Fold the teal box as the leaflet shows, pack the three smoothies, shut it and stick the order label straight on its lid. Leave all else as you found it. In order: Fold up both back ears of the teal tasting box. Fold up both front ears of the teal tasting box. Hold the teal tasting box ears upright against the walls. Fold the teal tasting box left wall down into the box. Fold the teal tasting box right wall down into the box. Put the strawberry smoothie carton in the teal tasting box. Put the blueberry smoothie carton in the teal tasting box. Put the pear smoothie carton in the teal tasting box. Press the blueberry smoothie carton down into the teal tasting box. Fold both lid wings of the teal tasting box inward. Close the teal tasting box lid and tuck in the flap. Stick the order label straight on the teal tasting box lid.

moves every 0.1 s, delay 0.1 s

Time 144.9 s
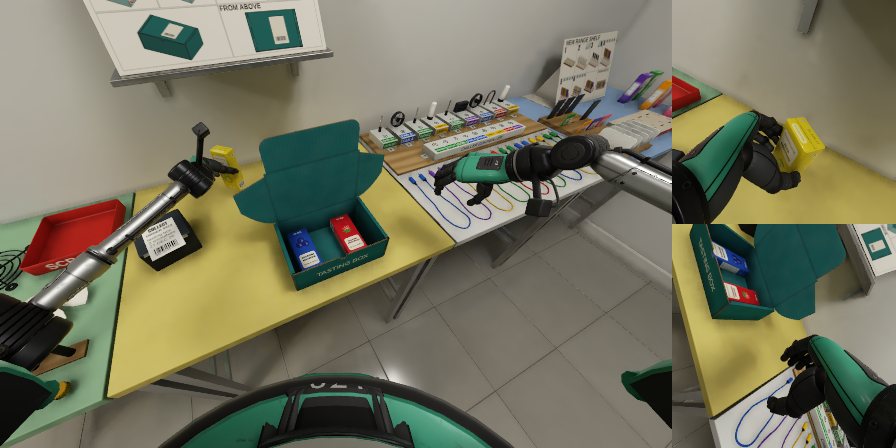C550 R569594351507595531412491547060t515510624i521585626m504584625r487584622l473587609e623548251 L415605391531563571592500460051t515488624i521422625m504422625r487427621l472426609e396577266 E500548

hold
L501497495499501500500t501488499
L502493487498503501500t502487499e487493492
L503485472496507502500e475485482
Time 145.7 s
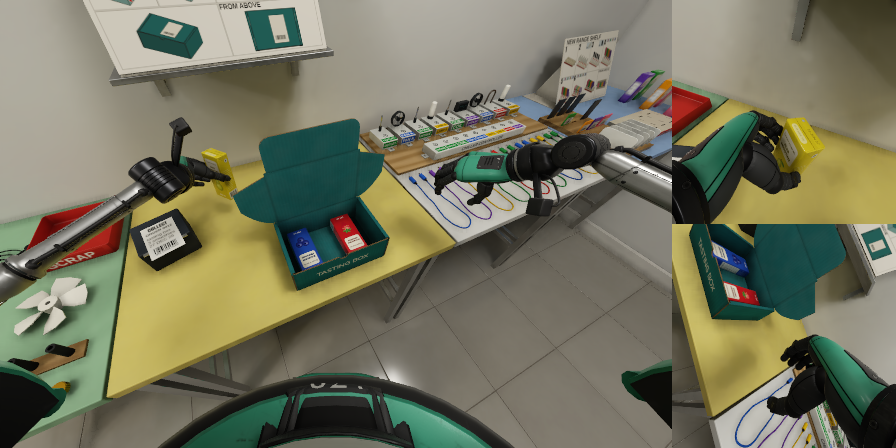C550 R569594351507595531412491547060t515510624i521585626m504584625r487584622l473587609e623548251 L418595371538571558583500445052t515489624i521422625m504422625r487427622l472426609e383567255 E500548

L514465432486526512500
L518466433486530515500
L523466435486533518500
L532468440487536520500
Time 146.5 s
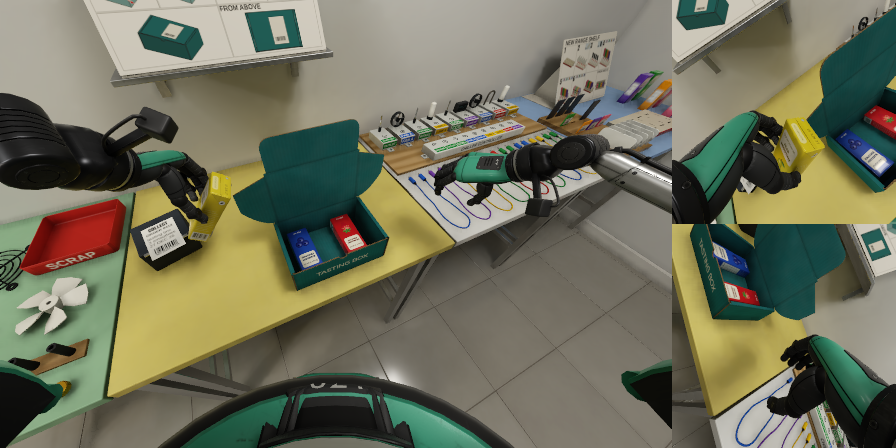C550 R569594351507595531412491547060t515510624i521585626m504584625r487584622l473587609e623548252 L441573323518598503513501401052t515489624i521422625m504422625r487428622l472426609e370533239 E500548

L558493492502536524500e537554575
L559499498505538525500e545536572
L558513506508539525500e543525557
L556527511512539523500e538519540
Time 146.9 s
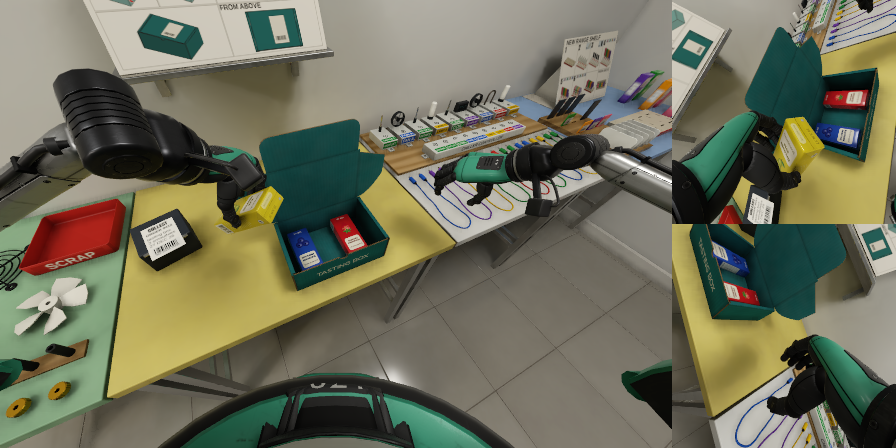C550 R569594351507595531412491547060t515510624i521585626m504584625r487584622l473587609e623548251 L462572320486599506464501407052t515489625i521422625m504422625r487428622l472426609e383555266 E500548

L554537517516539521500e531518526
L551543522518538518500e525517516
L547548527519536515500e519517508
L540553528517532511500e513516501
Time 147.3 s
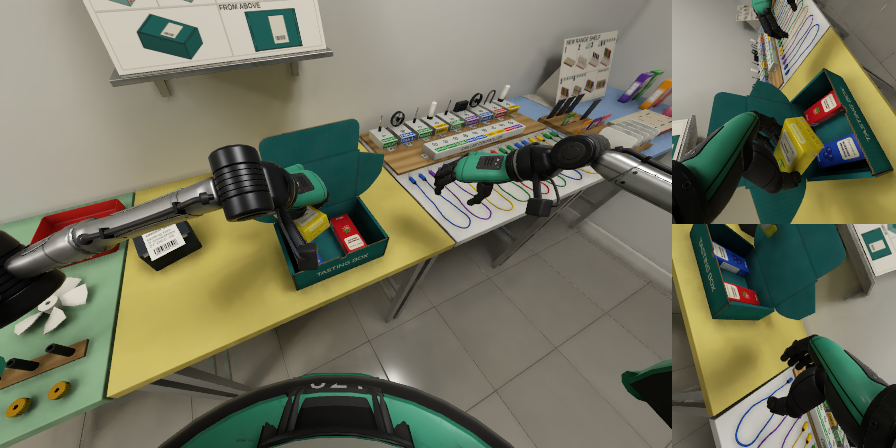C550 R569594351507595531412491547060t515510624i521585626m504584625r487584622l473587609e623548251 L483587329469587539422500438052t515489625i521422625m504422625r487428622l472426609e397562279 E500548

L525555518511521506500e507517494
L509552508505509502500e502517489
L500547501t499487499m501504499e500516487
L498541499e500514488
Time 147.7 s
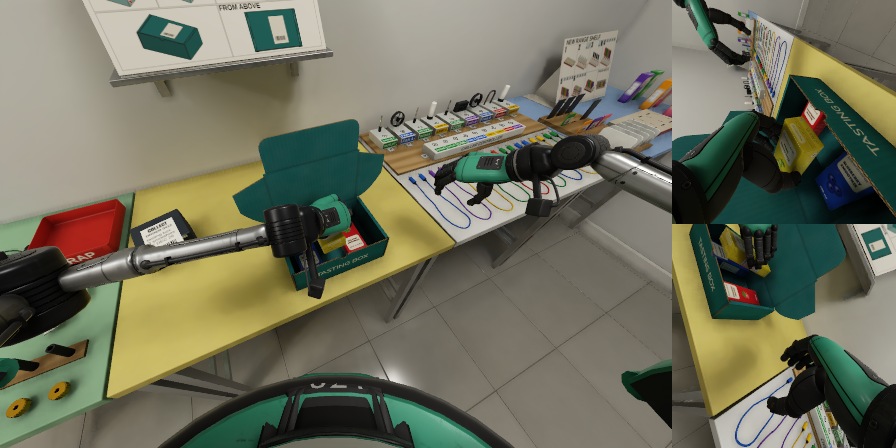C550 R569594351507595531412491547060t515510624i521585626m504584625r487584622l473587609e623548251 L492607337473578557409499459052t516489625i521422625m504422625r487428622l472426609e401569278 E500548

L498534499e500511491
L501527500500500499500
L507516503
L512508505
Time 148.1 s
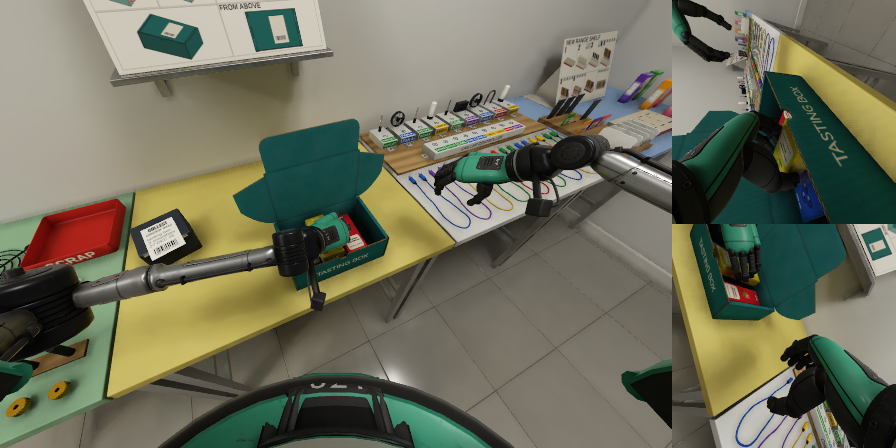C550 R569594351507595531412491547060t515510624i521585626m504584625r487584622l473587609e623548252 L493619337474577557409500459051t512489624i521422625m504422625r487426622l472426609e402574275 E500548

L516504508t505487499i500506499
L517502508
hold
L501499500t501484498i500507499
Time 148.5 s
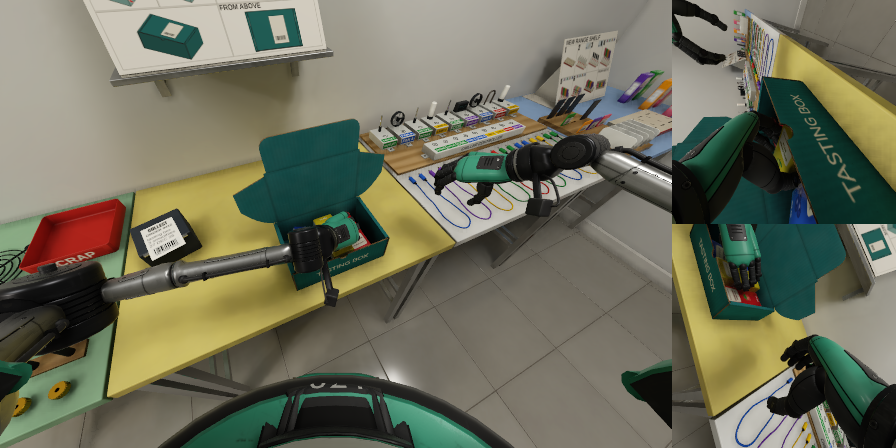C550 R569594351507595531412491547060t515510624i521585626m504584625r487584622l473587609e623548251 L499621340474578557409500458052t516489625i521423625m505423625r487428622l472426609e408576278 E500548

L490499496t499483498
L483499493i500508499
L479499491t498485498m500505499
L481499490
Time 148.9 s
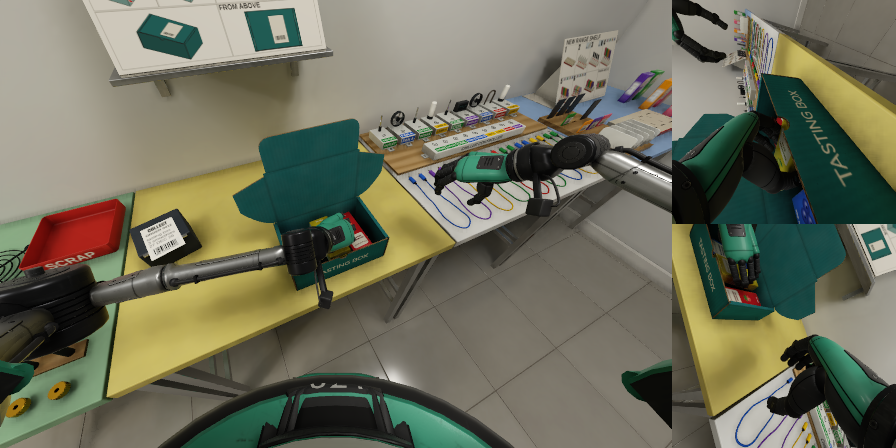C550 R569594351507595531412491547060t515510624i521585626m504584625r487584622l473587609e623548251 L495621338474578557409500458051t516488624i521422625m505422625r487428622l472426609e405576276 E500548

L485499492t498486499
L491499496
L502499501t499487499i500507500m500504500r500503499
L509499505
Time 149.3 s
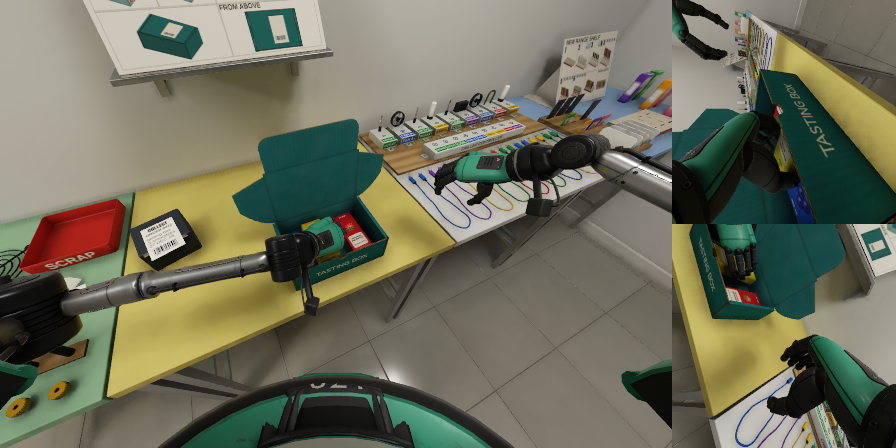C550 R569594351507595531412491547060t515510624i521585626m504584625r487584622l473587609e623548251 L490621335474578557409500459051t515488625i521422625m504422625r487427622l472426609e399574273 E500548

L512499505m500504499
L509499504t499488499r501503499
L505499501t499489499i499507499r501500500
Lt499490499i499506499r500499500
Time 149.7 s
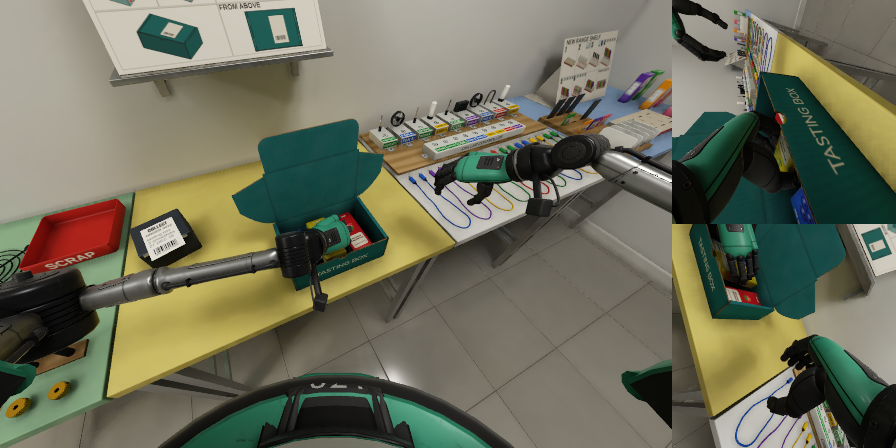C550 R569594351507595531412491547060t515510624i521585626m504584625r487584622l473587609e623548251 L493621337474578557409500458052t515488625i521422626m504422625r488430621l472426609e403575275 E500548

hold
hold
Lt500488499
L500502500i500507499
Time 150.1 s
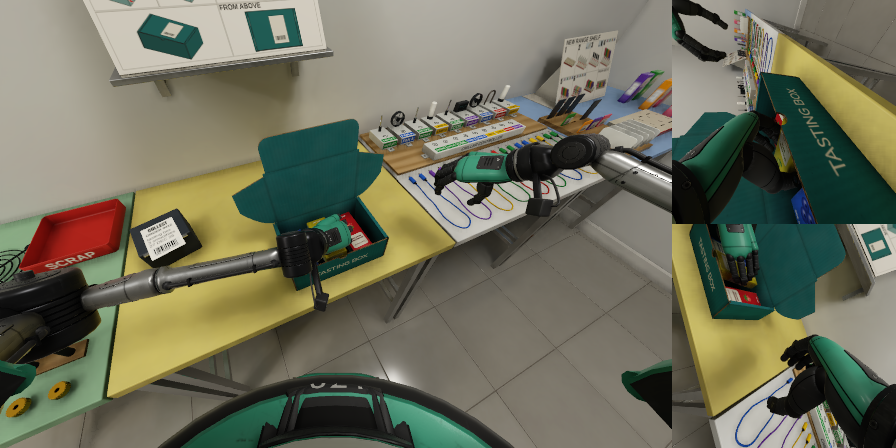C550 R569594351507595531412491547060t515510624i521585626m504584625r487584622l473587609e623548251 L494621337474578557409500458052t515489625i521422626m504422625r488429621l472426609e403575275 E500548

L500504500
L500505499
L500505499
L500505500
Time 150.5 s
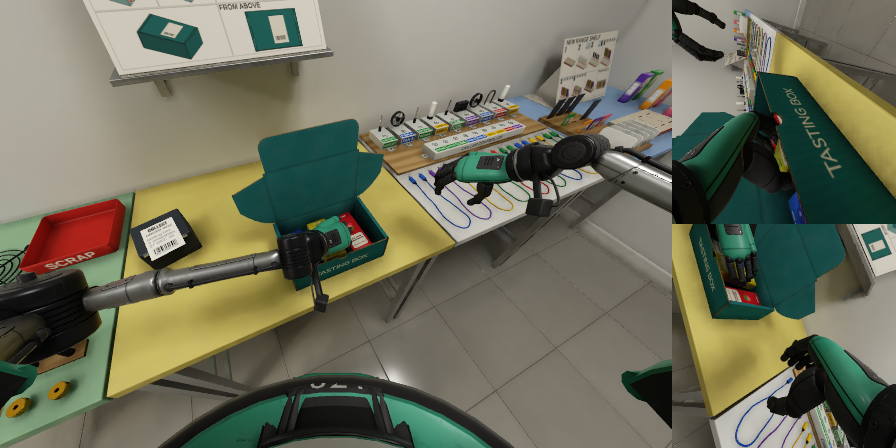C550 R569594351507595531412491547060t515510624i521585626m504584625r487584622l473587609e623548251 L494623337474578557409500459052t515489625i521422625m504422625r487429621l472426609e403576275 E500548

L500505500e501499501
L501505500
L501505499
L500505499
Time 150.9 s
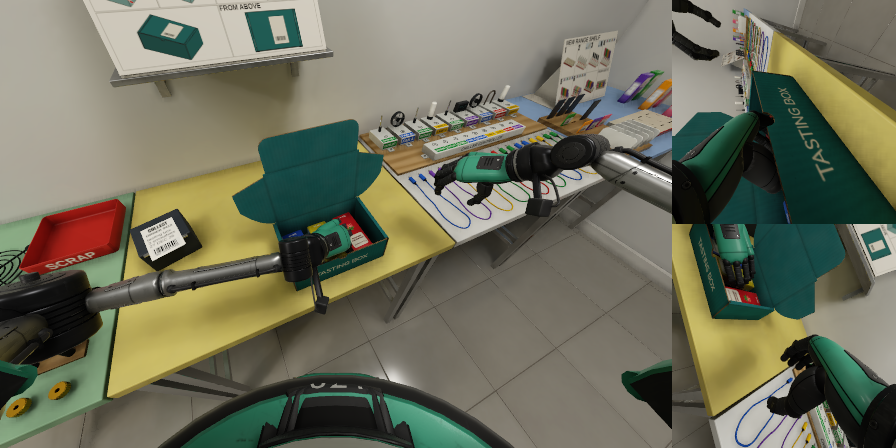C550 R569594351507595531412491547060t515510624i521585626m504584625r487584622l473587609e623548251 L494626338474578557409500458052t515489625i521422625m504422625r487429621l472426609e404576275 E500548

L500505499
L499506500
L500499500500500500500
hold
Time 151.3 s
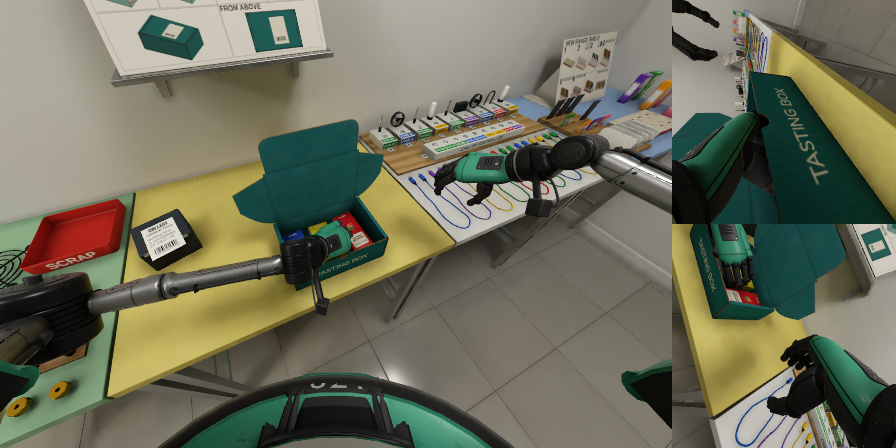C550 R569594351507595531412491547060t515510624i521585626m504584625r487584622l473587609e623548252 L494627338474578558409500459051t513489624i521422625m504422625r487429621l472426609e404577275 E500548

hold
hold
hold
hold
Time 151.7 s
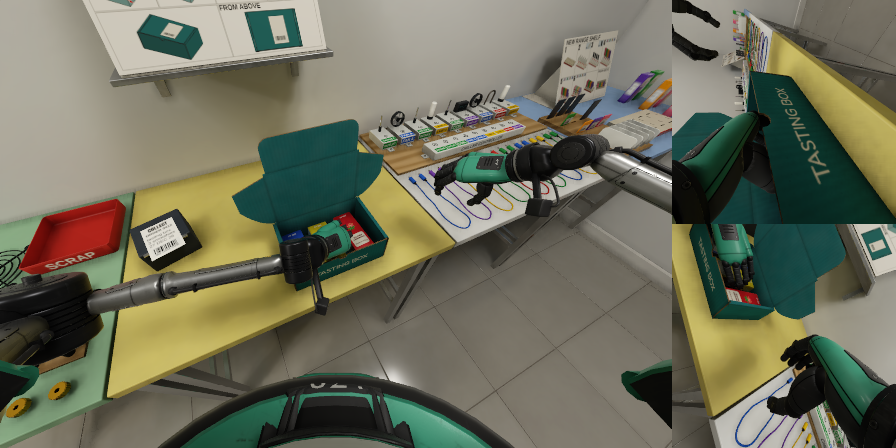C550 R569594351507595531412491547060t515510624i521585626m504584625r487584622l473587609e623548251 L494626337474578557409500459052t515489625i521422625m504422625r487429621l472426609e404577274 E500548

hold
Lt501491499i500505499m500504499
Lt500497500i500502500m500501500
Lt500501500i500499500m500499500r500499500l500499500
Lt500501500i500499500m500498500r500498500l500498500
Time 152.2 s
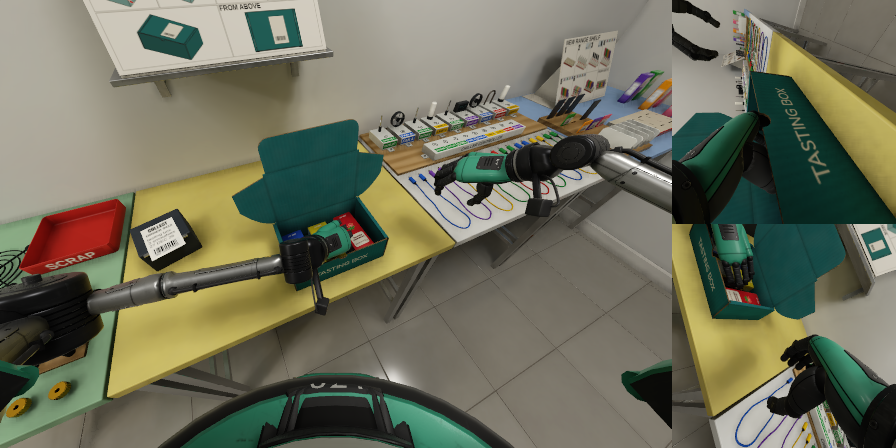C550 R569594351507595531412491547060t515510624i521585626m504584625r487584622l473587609e623548251 L494626337474578557409500459052t515489624i521422625m504422625r487429621l472426609e404577274 E500548

Lt500502500i500498500m500498500r500497500l500497500
L499500500t500502500i500498500m500497500r500497500l500497500
Lt500504500i500497500m500496500r500497500l500496500
Lm500496500
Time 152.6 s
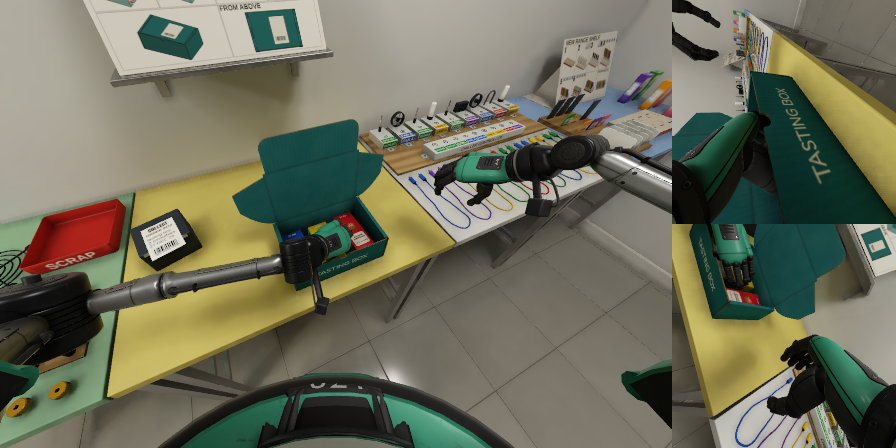C550 R569594351507595531412491547060t515510624i521585626m504584625r487584622l473587609e623548251 L494626338474578557409500459057t515491625i521419625m504419625r487426621l472423609e404577274 E500548

Lt499505500
Lm500497500r500499500
R499500500500499500500r500501500l500501500 L500500500t499504499
R496500500503496499500 L500496500
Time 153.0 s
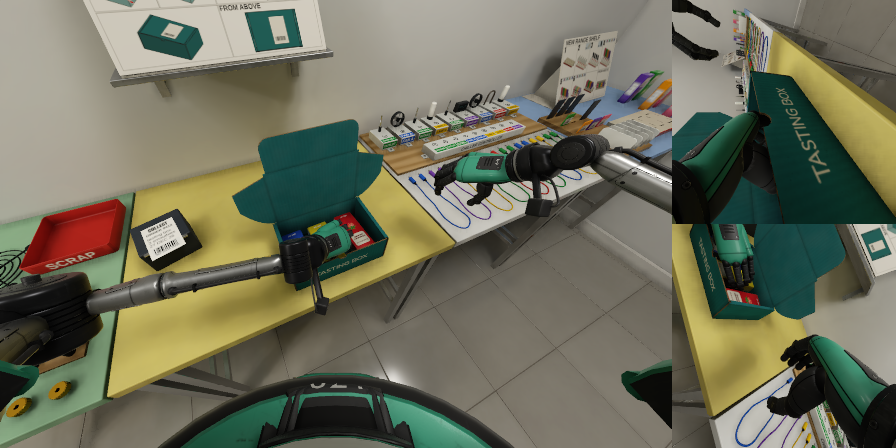C550 R569594351507595531412491547060t515510624i521585626m504584625r487584622l473587609e623548251 L494626338474578557409500458062t515494625i521417625m504417625r487424621l472420609e404577274 E500548

R492500501506491498500t500498500i500501500m500501500 L500490500m501497500
R484501502512482498500 L500480500m501499500
R477503502517473498500i500502500m500502500r500502500l500501500 L500470500t500504500i500496500m500498500r500494500l500495500
R473504503522467499500 L500457500t501500500r500489500l500491500
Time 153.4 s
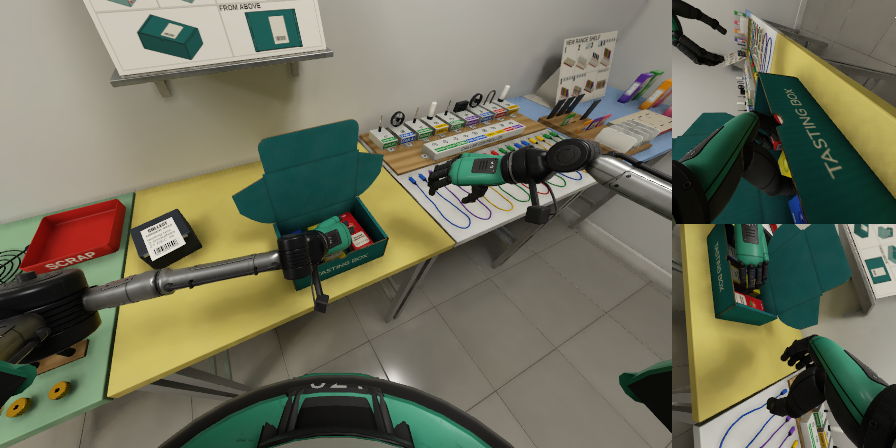C550 R564594352503591542405489530062t515508624i521585626m504585625r487585622l473588609e622549252 L494621337474578557409500459065t514496624i521417625m505414625r487423621l472420609e403576275 E500548

R472504504524465501500t500498500m500502500r500502500l500502500 L496451499501501500500t501498500i500496500m499498500r500490500l500491500
R471504506524464505500 L478461495510509500500
R471505506523465508500t500498500i500502500m500502500r500502500 L457478490519517499500m500499500r500497500l500498499
R472504506520467510500l499502499 L443491486523520497500
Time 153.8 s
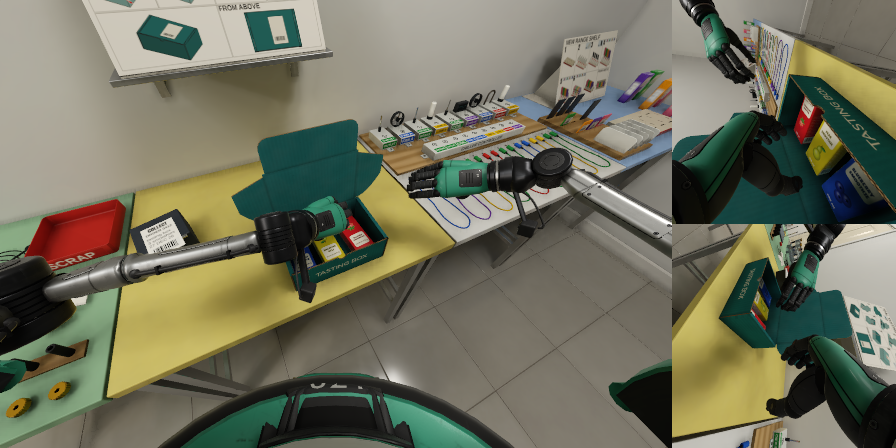C550 R552595355474573563404484479065t515507624i521587626m504587625r487587622l473588609e618558254 L488605337479572566406503466067t515495624i521412625m504413625r487412621l472411609e397569275 E500548

R474503506518470511500 L440493486523519495500
R479502506514476510500t500498500m500501500r500501500l499503499 L448495487518516495500i500499500m500499500
R487502505509484507500 L465498490511511497500
R494502503505491505500 L479500494506506499500
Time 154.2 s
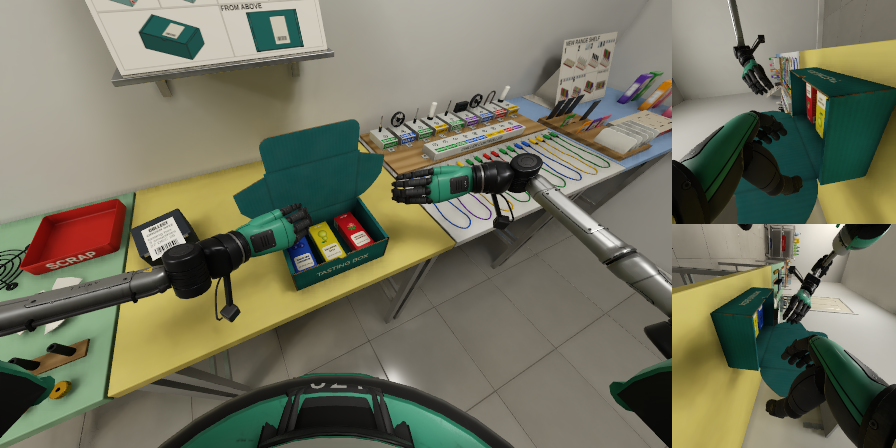C550 R543596357443554562420480444068t515506625i521588626m504588625r487589622l473587610e608571263 L470601333498553585402515489068t515495624i521412625m504412625r487411621l473413610e377555250 E500548

R496502502503493504500 L485500496504504499500
R495501502502494503500 L485499497504503499500
R494500502502494503500 L484499496503503498500e496494483
R495500502502494503500 L484498497503503498500
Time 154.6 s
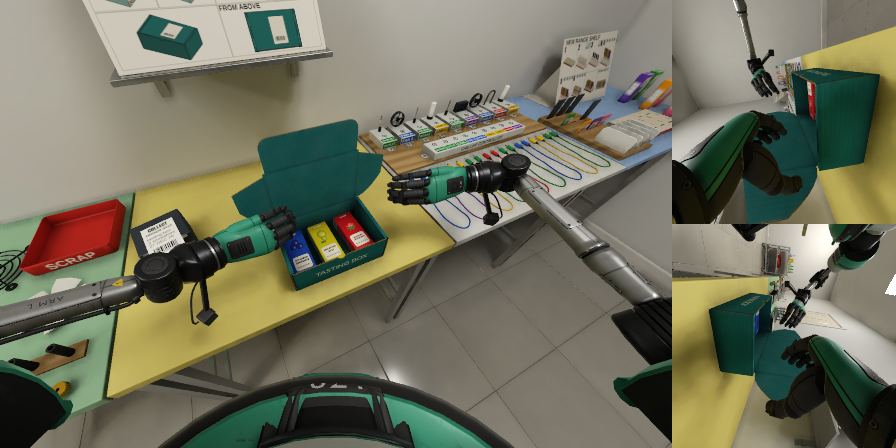C550 R539596358432546557429479433069t515505625i521588626m504589625r487589622l473589609e603574267 L462600331506546589402517498068t515495624i521412625m504411625r487411621l473413610e373549241 E500548

R495501501503494503500 L485499496503503499500
R495500502503494503500 L484498498504503499500
R494502502503494503500i500501500m500501500l500503499 L484499497504503499500
R493501502503493504500 L473497495505504498500t500501500r500499500l499496499
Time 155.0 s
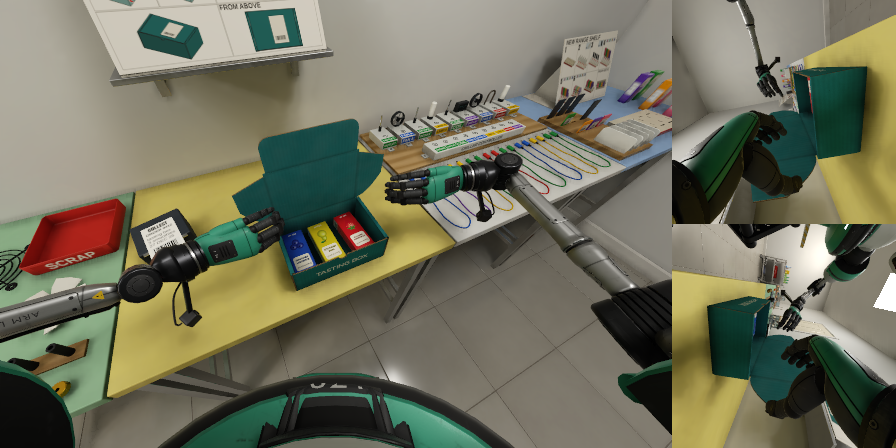C550 R537596358426541553435478427069t515505625i521588626m504589625r487589622l473589609e599575271 L456599330510543590402519502068t515495624i521412625m504411625r487411621l473413610e371546236 E500548

R493501503503492505500 L458495491506505497500
R494501503502492505500 L452494489505506497500e501439509
R496500502 L462495491504504497500e504456511
L477496495502502498500e504476508
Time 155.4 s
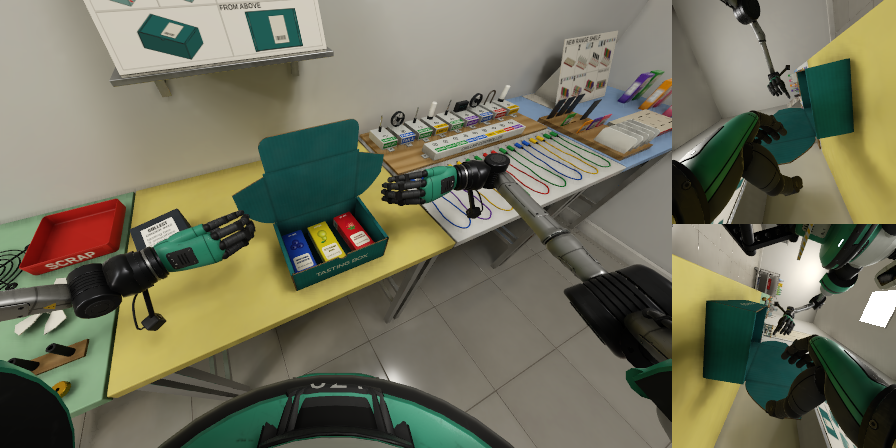C550 R534596359418534546445477420070t515504625i521589626m504589625r487589622l473592608e593575276 L442598327517536592403521510069t515495624i521412625m504411625r487410621l472409609e371527238 E500548

L489498498
hold
hold
hold
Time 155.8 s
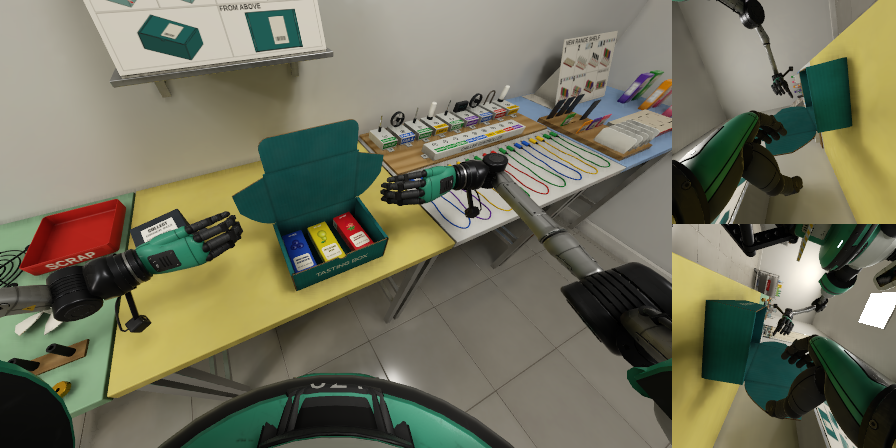C550 R534596359418534546446477419070t515504625i521589626m504589625r487589622l473592608e592575277 L436597325519534592403523512069t515496624i521412625m504411625r487410621l472409609e371520240 E500548

hold
hold
hold
R501500499
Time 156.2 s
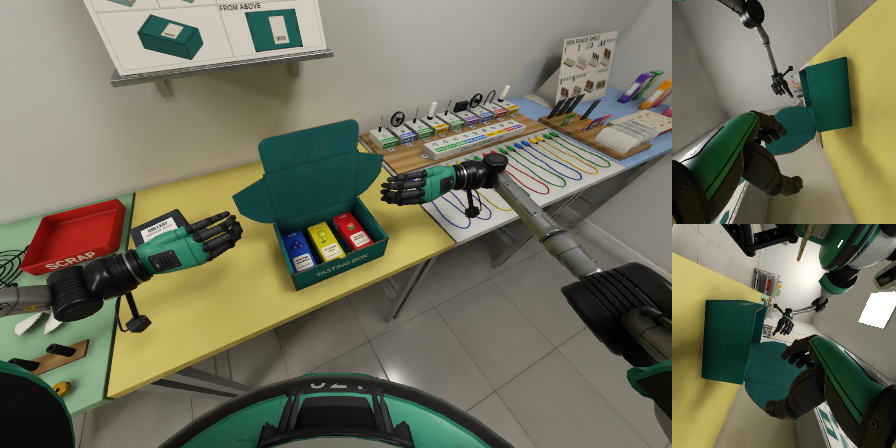C550 R534596359418534546446477419070t515504625i521589626m504589625r487589622l473592608e593575277 L436597325519534592403523512069t515496624i521412625m504411625r487410621l472409609e371521239 E500548

hold
hold
hold
hold
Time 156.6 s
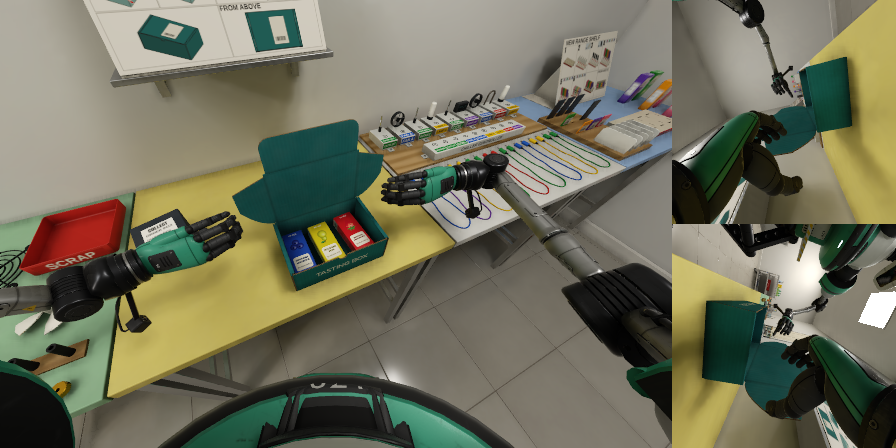C550 R534596359418534546446477419070t515504625i521589626m504589625r487589622l473592608e593575277 L436597325519534592403523512069t515496624i521412625m504411625r487410621l472409609e371521240 E500548

hold
R500499500
R499494500e493502499 L500495500e500496500
R499486500e482503498 L500487500e500488499
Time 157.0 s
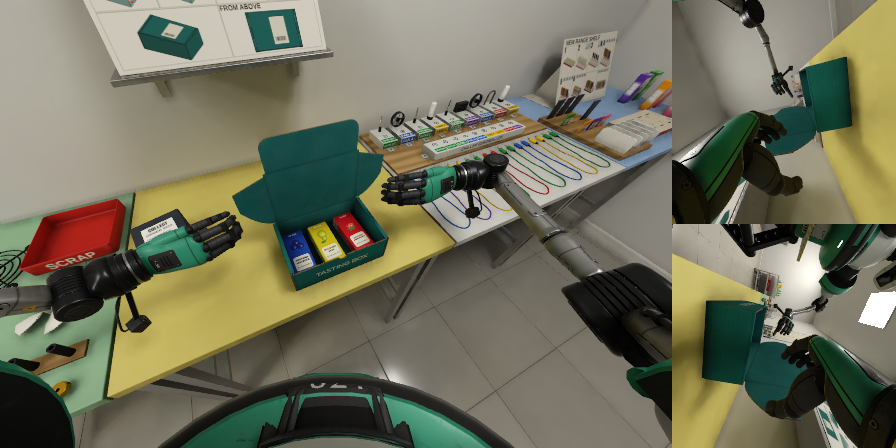C550 R534596359418534546446477419070t515504625i521589626m504589625r487589622l473592608e593575277 L436597325519534592403523512069t515496624i521412625m504411625r487410621l472409609e371521240 E500548

R499478499e474498498 L500478500501500500500e500480499
R499475499500500500500e473491500 L500475499e500476499
R499476499e475486501 L500475499e500477499
R499481500e478484502 L500481500e499483498
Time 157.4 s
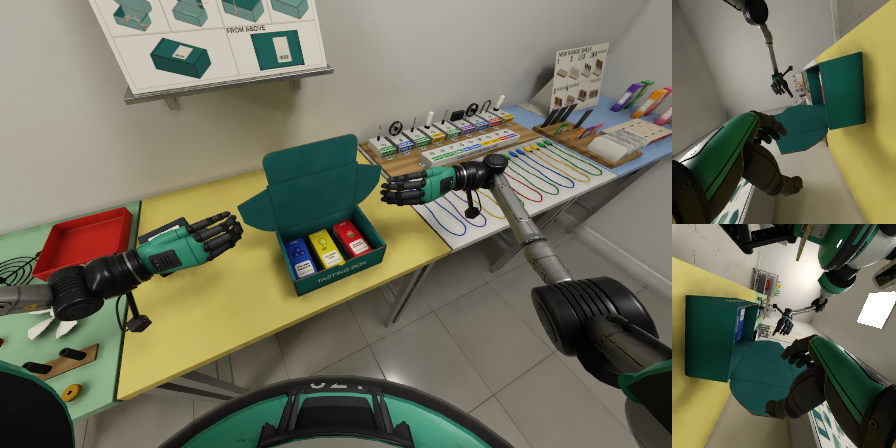C549 R534595360418533546446478419070t515504625i521589626m504589625r487589622l473592608e585583278 L436596327519533592403523512069t515496624i521412625m504411625r487410621l472409609e372521241 E500548

R500490500e481490502 L500489501499500500500
Re488497502
L500502500
hold
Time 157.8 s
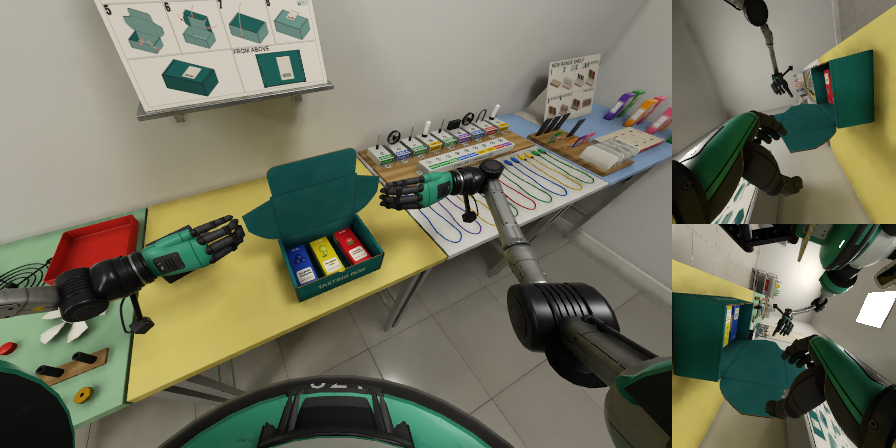C549 R534598361418534546446477419070t515504625i521589626m504589625r487589622l473592608e577584280 L436598328519534592403523512069t515496624i521412625m504411625r487410621l472409609e371523242 E500548

hold
R500499500
R500500501 L501499500
R501502505 L506499502
R501504511 L512499505
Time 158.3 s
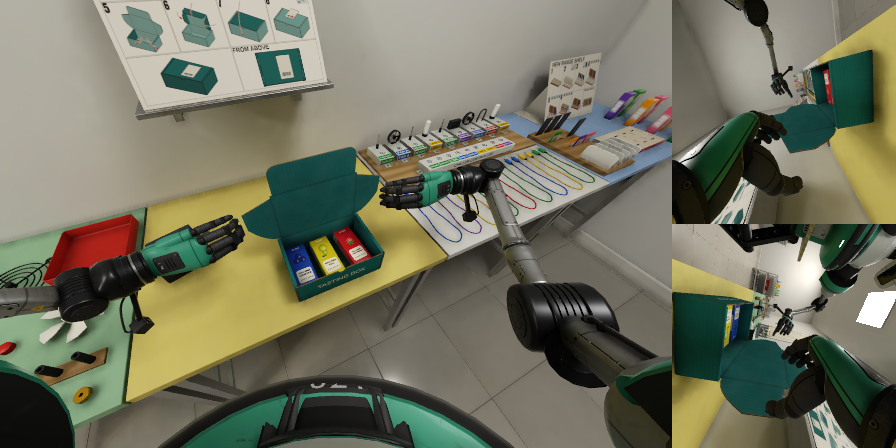C549 R534597361418534546446477419070t515504625i521589626m504589625r487589622l473592608e577584280 L437598328519534592403523512069t515496624i521412625m504411625r487410621l472409609e371522242 E500548

R496505520 L522499509
R490502525 L527499511500501500500
R488497519 L524500510
R490493509 L516499507
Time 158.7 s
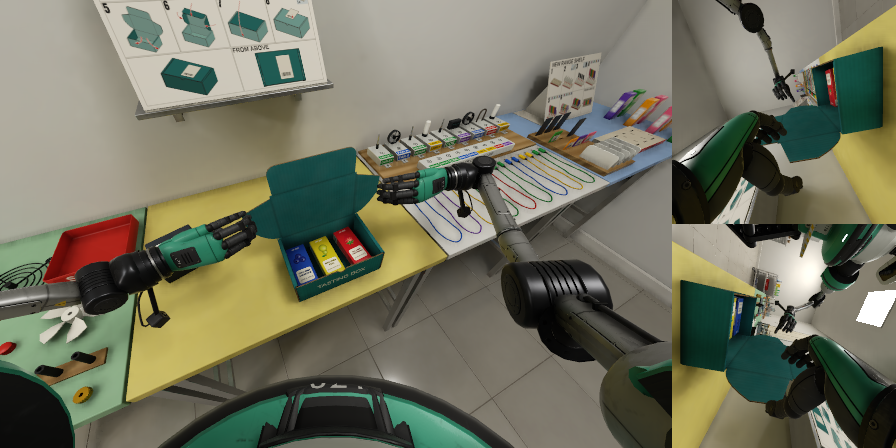C549 R532599368417533546446477419070t515504625i521589626m504589625r487589622l473592608e574577287 L444598331519534592403522512069t515496624i521412625m504411625r487410621l472409609e370533239 E500548

R494494502 L508499503
R498497500500500500500
hold
hold
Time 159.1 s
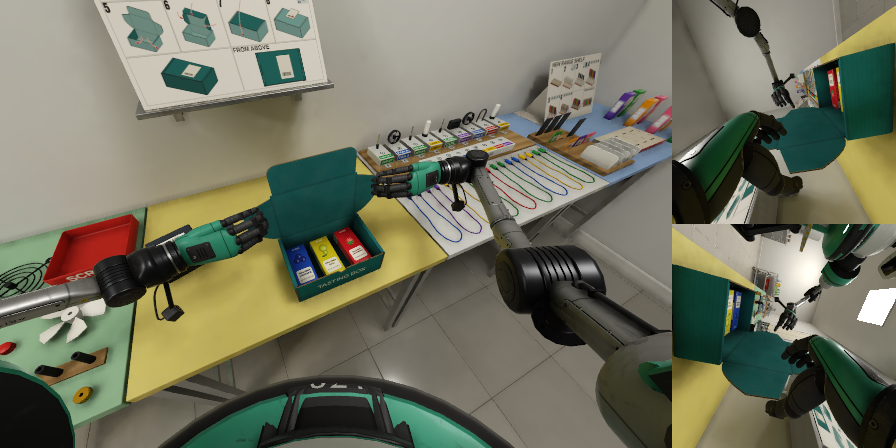C549 R530597371418534546446477419070t515504625i521589626m504589625r487589622l473592608e572575290 L448598333519534592403522512069t515496624i521412625m504411625r487410621l472409609e371542236 E500548

hold
hold
R500499499 Li500499500
Lt500502501i500496501m500498501r500502500
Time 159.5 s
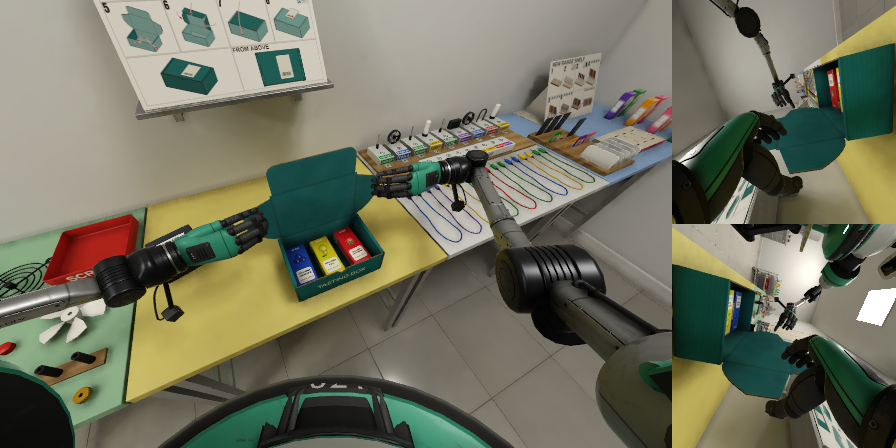C549 R530597371418534546446477419070t515504625i521589626m504589625r487589622l473592608e572575290 L448598333520534592403522512069t515496624i521412625m504411625r487410621l472409609e371541236 E500548

Lt500507501i501491501m500494501r500520496l501509502
Lt500513500i502488500m501488501r501539479l504534497
Lt500513499i502491499m502486500r503544456l507552475
Lt500509498i501493498m502489499r503527453l505539454
